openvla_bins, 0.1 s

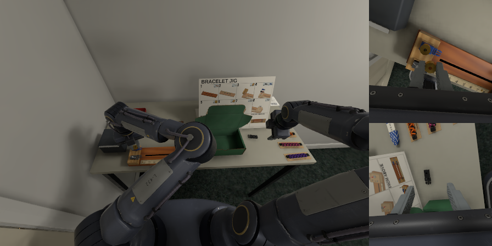R 402 39 659, 17 34 93, -13 94 -32, 59. L -236 112 672, 0 64 76, 92 -29 25, 20. Base. Head -3 50. Camera 688, 0 -64 -77

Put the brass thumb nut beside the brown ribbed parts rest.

128 128 128 128 128 128 138 139 114 141 128 132 133 1 128 128 128 128 128
